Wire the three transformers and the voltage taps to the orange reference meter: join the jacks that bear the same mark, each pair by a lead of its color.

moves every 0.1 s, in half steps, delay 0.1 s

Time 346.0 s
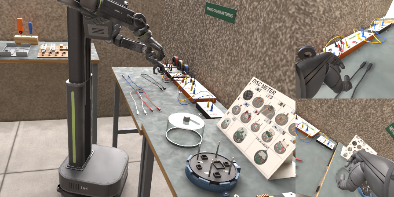C524 R518595571500600500600500502012t514522591i514557592m505537562r492534555l482533550e428527544 L536665726503590457400500494012t514478590i514444592m506463563r492466556l482467550e441610767

L526520448486456496500
L525524450486456496500e490548381
L519532458491466496500e498530413
L513540471493476497500e505516450
L507532485496488498500e505508478
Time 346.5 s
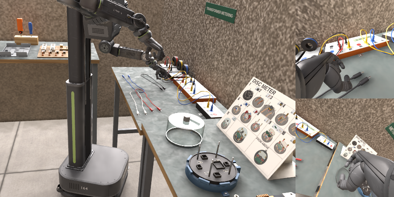C524 R518595570500600500600500502012t514522591i514557592m505537562r492534555l482533550e428527544 L542671715519585452407500464012t514478590i514444591m506463563r492466556l482467550e439623742

Le504504491
L499506502500498500500
hold
hold
hold
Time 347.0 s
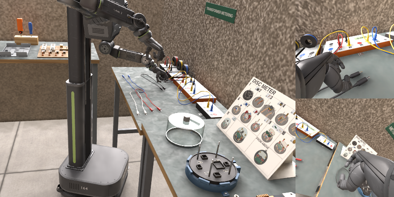C524 R518595570500600500600500502012t514522591i514557592m505537562r492534555l482533550e428526544 L543674714521585451408500461012t514478590i514444591m506463563r492466556l482467550e439624739

hold
L498500504
hold
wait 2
L499502493505504502500t500498500i500502500e506502501
L499506482513506506500i500502499m500500499l501500499e514504498
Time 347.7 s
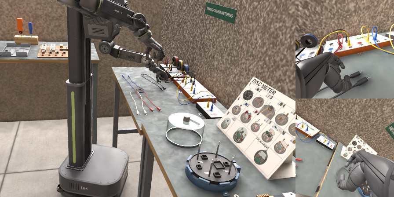C524 R518595570500600500600500502012t514522591i514557592m505537562r492534555l482533550e428526544 L543674714521585451408500461012t514478590i514444591m506463563r492466556l482467550e439624739

L502512468523510508500i500502500l501500500e524508496
L504514458530514511500t500498499i500502499l500500499e532510493
L505516452534516511500t501494498i501506498m500500498r500500498l500500498e541510492
L504518449534518511500t500501500i500501500m500500501r499500500l500499500e545510492
L503520451534516511500t500497499i500503499m500500499r500500499l500500499e545508492
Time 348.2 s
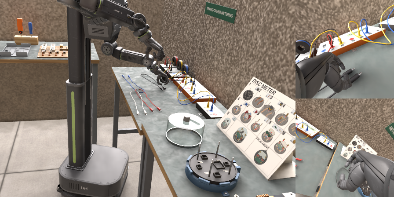C524 R518595570500600500600500502012t514522591i514557592m505537562r492534555l482533550e428527544 L543677706511594467405500469005t515473589i515449590m506463561r492466555l482467549e444625738

L501522454533516510500t500502501i499497501m500500501r500500501l500500501e544510485
L501526465525512507500t500501501e539506491
L500530476516508503500e533502500
L499524488508504501500i500499501e522500505
hold
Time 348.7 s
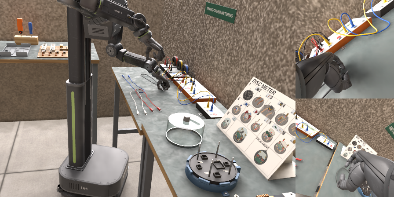C524 R518595570500600500600500502012t514522591i514557592m505537562r492534555l482533550e428526544 L543683698504599486402500478007t514475590i515446591m506463562r492466555l482467550e453627736

hold
hold
hold
Lt501501501
hold
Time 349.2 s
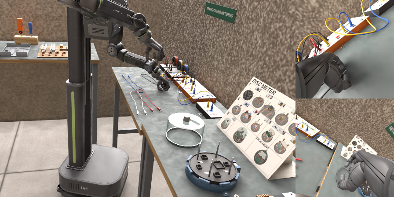C524 R518595570500600500600500502012t514522591i514557592m505537562r492534555l482533550e428526544 L543684698503599487402500479007t514474590i515446591m506463562r492466555l482467550e454627737

Lt501498501i500502501
Lt500496501i500504501
Li500505500
Li501505500
Lt500498500i501505500
Li500505500
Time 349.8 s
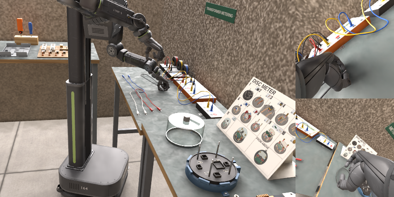C524 R518595570500600500600500502012t514522591i514557592m505537562r492534555l482533550e428526544 L543684698503599487402500479001t515471590i515451591m506463562r492466555l482467550e454627737

Lt500498500i500504500
Lt500497500i500504500
Lt500501500i500501500
Lt500498499i500503499m500500499r500500499l500500499
Lt501495497i501505496m500500497r500500497l501500498
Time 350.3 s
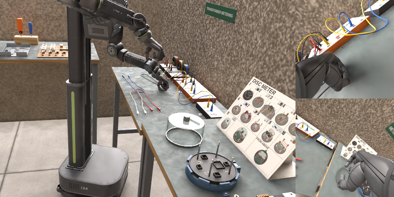C524 R518595570500600500600500502012t514522591i514557592m505537562r492534555l482533550e428526544 L543684698503599487402500479000t515469590i516455591m506463562r492466555l482467550e454627737

Lt501494497i501506496
L495500502500498500500t501493497i501506497m500500497l501500498
L483492494500490500500m500500497r500500498l501500498
L468486488500482500500t500495499i501504499r500500498e474502484
L460492482500476500500t500498500i500502499m500500497r500500498l500500498e472500485
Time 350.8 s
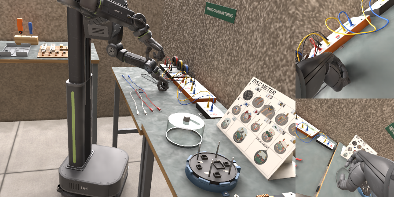C524 R518595570500600500600500502012t514522591i514557592m505537562r492534555l482533550e428526544 L543684698503599487403500477000t515468589i516457591m506463558r492466552l483467547e454627736

L458502481500476500500t500499500r500500498e478500490
L469506486r500499498l500499499e486500492
L485504495500492500500e493500497
Lt501497499e498500499
L499500502
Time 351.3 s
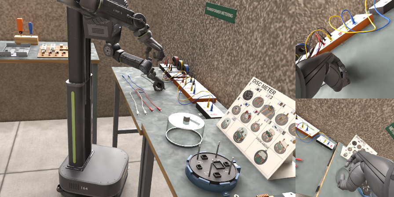C524 R518595570500600500600500502012t514522591i514557592m505537562r492534555l482533550e428527544 L536683694505599488407500464000t514469590i516456591m506463555r492466550l482466545e449627733

hold
Li500502499r500499500
Lt500499500i500501500r500499500
Lt500501500i500499500r500501500
Lt500502500i500499500r500501500
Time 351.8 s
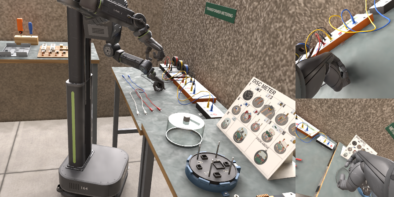C524 R518595570500600500600500502012t514522591i514557592m505537562r492534555l482533550e428527544 L536683694505599488407500464000t514469590i516456591m506463555r492465550l482466545e449627733

Lt500502500i500498500
Lt500503500i500497500
Lt500506500i499493500m500500501r500500501l500500501
Lt500507500i499490500m500500504r500500502
Lt500505500i499492500m500500505
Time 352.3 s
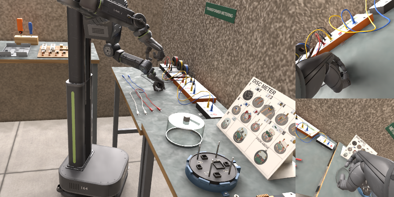C524 R518595570500600500600500502012t514522591i514557592m505537562r492534555l482533550e428527544 L536683694505599488407500464003t514473590i516452591m506463555r492466550l482466545e449627733

Lm499500505r500500502l500500501
L499498502l500500501
L498486504498500499500m500500502r500500502l500500501
L500474509495500498500l500500501
L504466524487498494500m500500501r499500502l500500501
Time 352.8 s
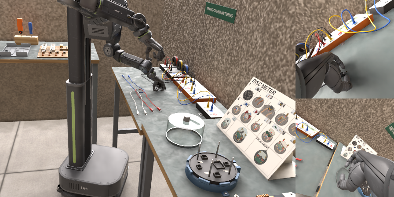C524 R518595570500600500600500502012t514522591i514557592m505537562r492534555l482533550e428527544 L536683694505599487407500464011t514477590i515444592m505464561r492466553l482466547e449627733

L510466542478496490500r499500502l500501503
L516472558470496489500
L518478566465496486500r500500501
L521482569463496485500
L519484568464496483500
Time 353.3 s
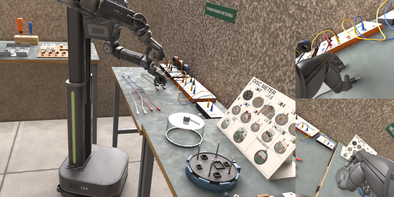C524 R518595570500600500600500502012t514522591i514557592m505537562r492534555l482533550e428527544 L539676702511595472408500462011t514477590i515444591m505464562r491466555l482467550e446624743

L517488558469496486500e494472561
L512490545475496488500e498476548
L507494527
L502498514
L500500504499500497500
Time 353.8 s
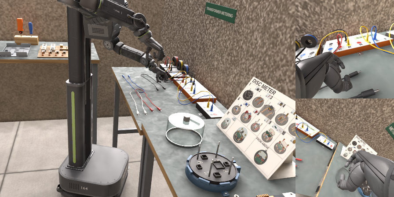C524 R518595571500600500600500502012t514522591i514557592m505537562r492534555l482533550e428526544 L542674713521585452409500459011t514477590i515444592m505464562r491466555l482467550e445619755

L499500502
hold
hold
L506518487
L514538474
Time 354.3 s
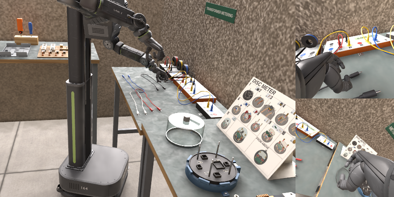C524 R518595570500600500600500502012t514522591i514557592m505537562r492534555l482533550e428526544 L543674713522585452409500459011t514477590i515444592m505464562r491466555l482467550e445619755

L517552468
L512552475
L504536486
hold
L498504499
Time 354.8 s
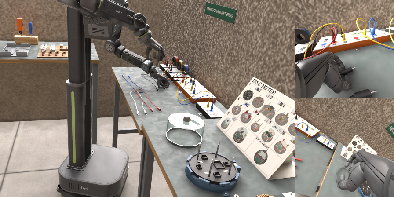C524 R518595570500600500600500502012t514522591i514557592m505537562r492534555l482533550e428526544 L545683708522585452409500460011t514477590i515444592m505464562r491466555l482467550e448623748

hold
hold
hold
Lt500498501i500502500
Lt500496500i500505500
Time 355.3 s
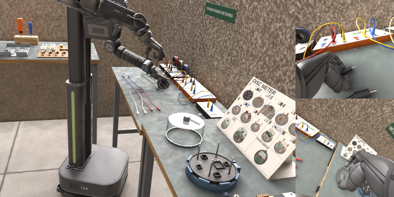C524 R518595570500600500600500502012t514522591i514557592m505537562r492534555l482533550e428526544 L545683708522585452409500459011t514477590i515444591m505464562r491466555l482467550e449623747

hold
Lt500497500i501505500
Lt500498500i501505500
hold
Lt499498500i500505500
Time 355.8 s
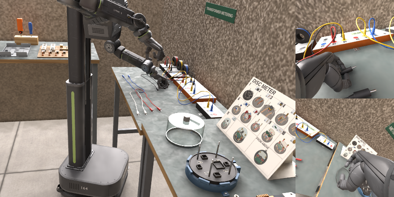C524 R518595570500600500600500502012t514522591i514557592m505537562r492534555l482533550e428526544 L545683708522585452409500459004t515473590i516451592m505464562r491466555l482467550e449623747

Lt500500499i500502499
Lt500496498i501506497m500500498r500500498l501500498
Lt501491496i502509495m500500497
Lt500493497i501507496r500500497
L499492502t500495499i500504498m500500497l501500498
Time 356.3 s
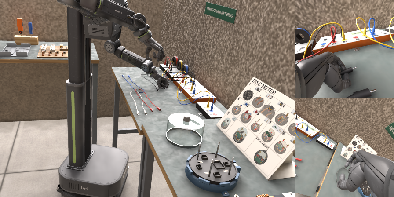C524 R518595570500600500600500502012t514522591i514557592m505537562r492534555l482533550e428526544 L545683708522585452409500459002t515473590i516453591m505464560r492466554l482467548e449623747

L499482502t500497500i500503499r500500498
L499468502m500500497r500500498l500500498
L499458502t501496499r500500498l500500498
L499452502m500500498r500500498
L499454502
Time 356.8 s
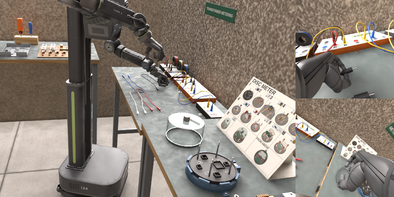C524 R518595570500600500600500502012t514522591i514557592m505537562r492534555l482533550e428526544 L545678708522585452409500459002t515473591i516453592m505463556r492466551l482467546e448622748

L499468502
hold
hold
hold
L503490508505506502500t500495498i501505497m500499499r500499499l500499500
L507484514513512506500t500493497i501507496l500499499
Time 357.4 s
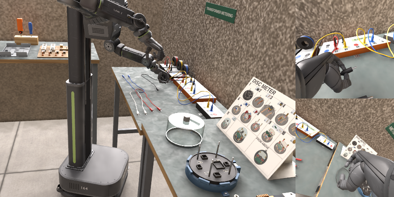C524 R518595570500600500600500502012t514522591i514557592m505537562r492534555l482533550e428526544 L546673708522585452409500459002t515473591i516453592m505463555r492467550l482467545e447621750

L513474524521522507500i501508496m500499498e548476559
L517472530529528509500t501492497r500499498l500499499e561468569
L520472533532532508500t502491496i502509495l500499499
L519472535533534509500
L519474535534534507500t501489495i502510494r500499499
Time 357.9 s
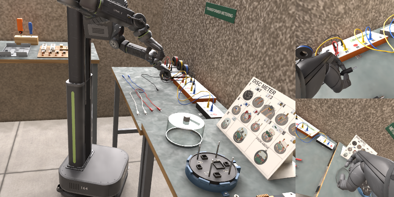C524 R518595570500600500600500502012t514522591i514557592m505537562r492534555l482533550e428526544 L548669713511593464403501474002t514472590i516453592m505462553r492465548l482465544e457617761

L519476535535534505500t501492497i501508496m500500499l500500499
L518478532536532503500
L518478532535532501500i500508496
L518480532536532499500
L517480534534534498500
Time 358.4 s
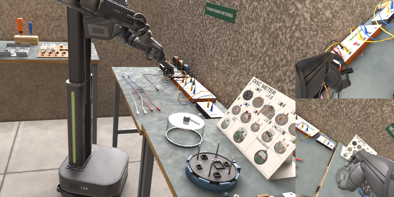C524 R518595571500600500600500502012t514522591i514557592m505537562r492534555l482533550e428526544 L552664720501599488400501499002t514472590i519454592m505462552r492464547l482465543e468609771

L516482533535534496500
L516482533534534493500
L516484532535532492500
L516484533534532489500
L516484533534532489500
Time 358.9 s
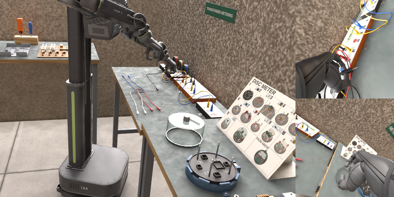C524 R518595571500600500600500502012t514522591i514557592m505537562r492534555l482533550e428526544 L556660728505599513403502524002t514472590i517453592m505462552r492464547l482465543e475602776

L514486533533534486500
L513486534533534486500
L513488534532532484500
L513486534531532481500
L513486534529532480500
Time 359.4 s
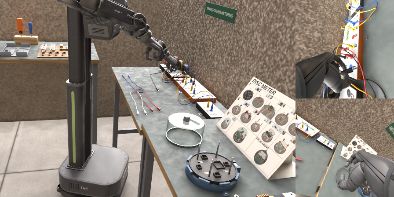C524 R518595571500600500600500502012t514522591i514557592m505537562r492534555l482533550e428526544 L560657736521592534412502548002t514472591i517453592m505462552r492464547l482465543e476596780

L512486536528534478500
L514488537528532478500
L512488536527532475500t503492496i500508495
L512488536525532474500
L511488538523534473500
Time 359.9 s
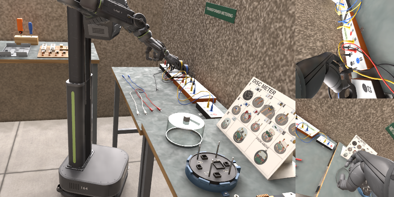C524 R518595571500600500600500502012t514522591i514557592m505537562r492534555l482533550e428526544 L564654744544578544427503568002t515472590i516453592m505462552r492464547l482465543e475591784

L513488539521534472500
L513488539520532470500
L514488537520532470500
L514490537519532469500
L513496539517532468500
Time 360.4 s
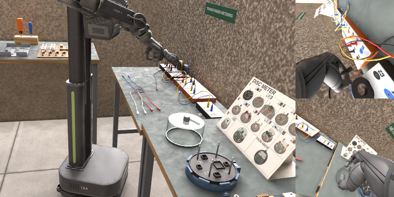C524 R518595571500600500600500502012t514522591i514557592m505537562r492534555l482533550e428526544 L569651752570558541447504585002t517472590i515453592m505462552r492464547l482465543e468590786

L509520537513528471500t500492497
L505548533511522476500t500490496i502509494
L500566520t500489495i503511493
L499566508503506493500t500490496i502510494
L498546499t500491496i502508495
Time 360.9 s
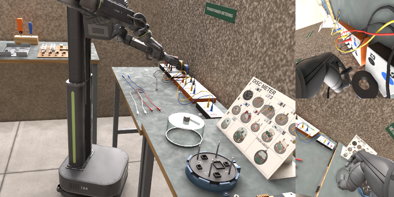C524 R518595571500600500600500502012t514522591i514557592m505537562r492534555l482533550e428526544 L572656759586540530465504594002t516472590i515454592m505462552r492464547l482465543e458610770

L498524499t500492497
L498508499
hold
hold
hold
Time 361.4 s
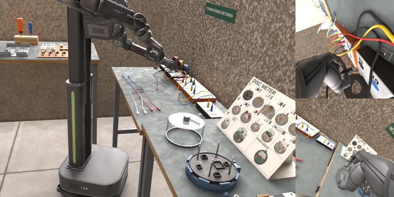C524 R518595571500600500600500502012t514522591i514557592m505537562r492534555l482533550e428526544 L572662759587539530466504594002t515472590i518454592m505462552r492464547l482465543e459614764

hold
hold
L498498499
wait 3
L501506498
L503512497
L503514497
L500512500
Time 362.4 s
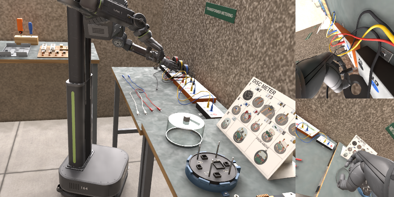C524 R518595571500600500600500502012t514522591i514557592m505537562r492534555l482533550e428526544 L572663759587539530466504594002t515472590i518454592m505462552r492464547l482465543e460615763

L497508501
L497508501
L497508501
L499508502
L498504504494500499500
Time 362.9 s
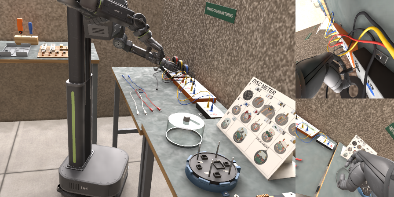C524 R518595571500600500600500502012t514522591i514557592m505537562r492534555l482533550e428526544 L572666758587539530466504594002t515472590i518454592m505462552r492464547l482465543e460616761

L496500505488500497500
Lt503492497
hold
hold
hold
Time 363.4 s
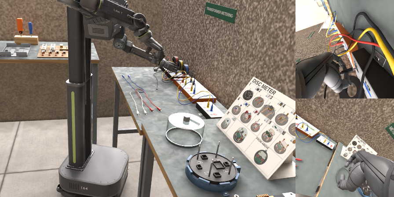C524 R518595571500600500600500502012t514522591i514557592m505537562r492534555l482533550e428526544 L572666759588539528466509594002t515472590i518454592m505462552r492464547l482465543e461617760

L499502502t502488494i500511492m500500501
Lt503485493i501513491
L498506504497500501500t503484492i501515490
L499508502496500500500t504481490i503517488
L499514502490500502500t504479487i504519486
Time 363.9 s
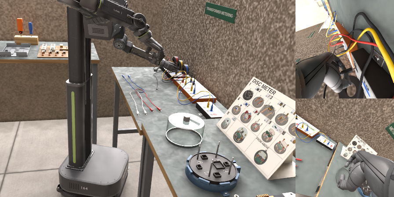C524 R518595571500600500600500502012t514522591i514557592m505537562r492534555l482533550e428526544 L572666759588540528466510593001t515472590i516454591m505462553r492464547l482465543e461617760

L499518502483500503500t505476484i505521483m500500499
L499520502478500505500t506474482i506522481
L498522504475500506500t507472479i507524478
L498524504480500504500
L501520503t507472479i507525478
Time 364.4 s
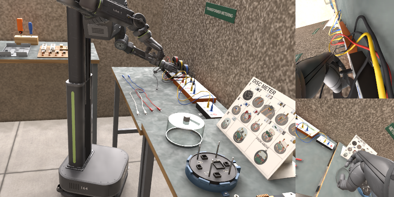C524 R518595570501600500600499502012t514522591i514557592m505537562r492534555l482533550e428526544 L572670759586545522466521591000t512471590i516454591m505462552r492464547l482465543e463618759

L499516502
L499514502502500501500
L500504500513500500500
L501494498524500496500
L501492498522500495500
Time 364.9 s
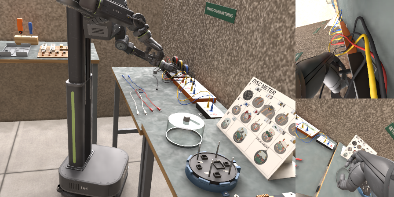C524 R518595570501600500600499502012t514522591i514557592m505537562r492534555l482533550e428527544 L572670759586545522465521592000t510470589i516453591m505462552r492464547l482465543e464618758

hold
L500496500
hold
hold
Lt506476483i506524481
L500496500t506479487i505521486r499499499l500499500
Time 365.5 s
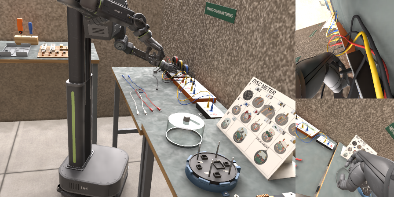C524 R518595571500600500600500502012t514522591i514557592m505537562r492534555l482533550e428526544 L572670759587541526466514593000t512470589i516453591m505462552r492464547l482465542e463618758

L500494500t505484491i504517490m500499499l500499499
L499492502t504488494i503513493
L499490502t503492496i502509495
Lt502493497i502508496
L500492500t501494498i501507497m500501501l500500501
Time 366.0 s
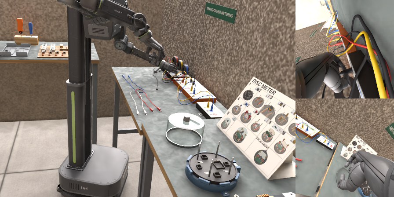C524 R518595571500600500600500502012t514522591i514557592m505537562r492534555l482533550e428526544 L572669759587542526466514593002t514472590i517454592m505461551r491463546l481464542e462618758

Lt500494498i499506497r500500501
Lt500495498i499505497m500501502r500501501l501501502
Lm500500502r500501502
Lt499495498m500500503l501501502
L497494501t499496499i500503498m500500502
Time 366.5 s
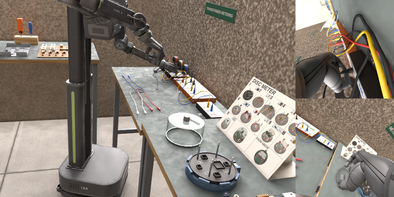C524 R518595571500600500600500502012t514522591i514557592m505537562r492534555l482533550e428526544 L572668759587541526466514593003t515473591i516453593m505462554r491464548l482465543e462618759

L486492496t499499500i500501500m500500499l500500499
L475486493t500501500i500499500r500500499
L457468489
L446448484501498503500t500502499i500498499
L445436475497494512500t500504499i499493499m500501502r500500501l500500501
